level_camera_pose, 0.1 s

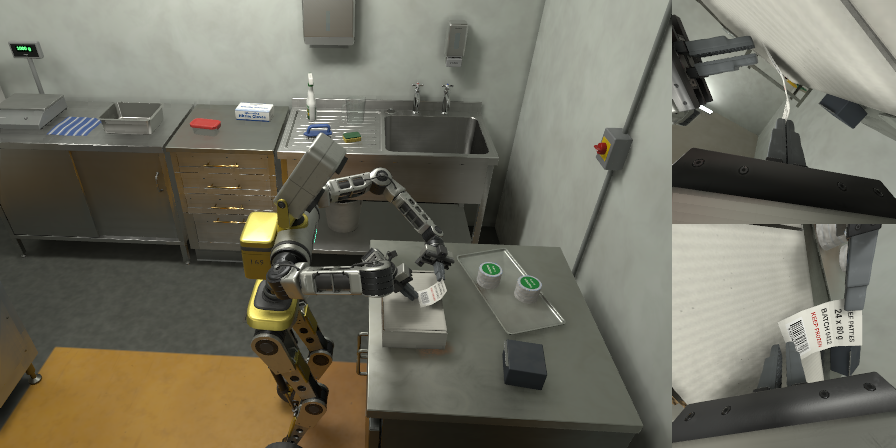R 259 1213 1251, 68 73 -5, 73 -68 -5, 8. L 353 1164 1287, -1 12 -99, 92 40 4, 0. Base. Camera 1308, 0 59 81, 100 0 0
R565803563568573495573432495008 L588791572499512401592540504000 B500500500

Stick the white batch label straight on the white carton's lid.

R565804563567574495574433495009 L587790572499513401595531503000
